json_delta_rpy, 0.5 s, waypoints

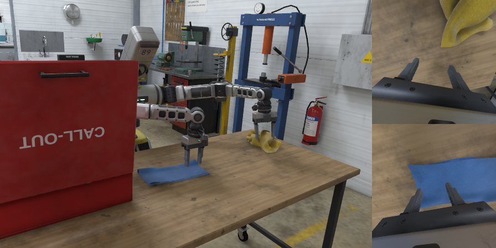R 503 78 45, 0 -2 -100, 3 -100 2, 58. L 517 506 107, 15 5 -99, 45 89 11, 73. Base. Camera 1470 -650 573, -78 55 -28, 56 83 5

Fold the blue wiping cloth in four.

{"right": {"position": {"x": -4.3, "y": 27.1, "z": -12.7}, "rotation": {"roll": -1.1, "pitch": 0.0, "yaw": -8.8}}, "left": {"position": {"x": -6.0, "y": 39.8, "z": -1.5}, "rotation": {"roll": -0.7, "pitch": -1.2, "yaw": 7.9}, "grip": 0.69}, "base": {"forward": 0.0, "left": 0.1, "turn_left": 0.0}}
